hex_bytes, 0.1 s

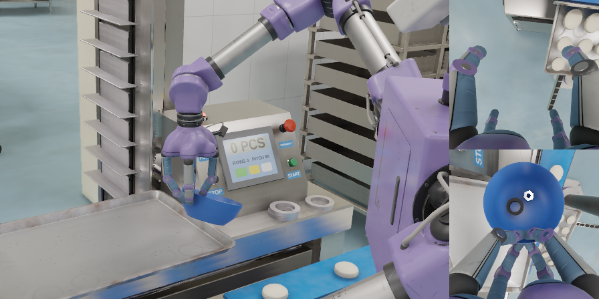R -52 620 1395, 4 100 -5, -1 -5 -100, 3, tips 0 -11 178, 11 -1 178, -1 11 178, -12 1 177. L -372 754 713, 0 100 0, 9 0 100, 195, tips 0 110 179, 110 0 179, 0 -110 179, -110 0 179. Camera 766, 2 33 94, 100 -5 0

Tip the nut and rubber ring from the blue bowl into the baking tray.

72F8567F675375E7F2FFF8008008007FC80E7FC80F7FE80C7F57F180D801800800800800800000800800800800800800800800800800800800
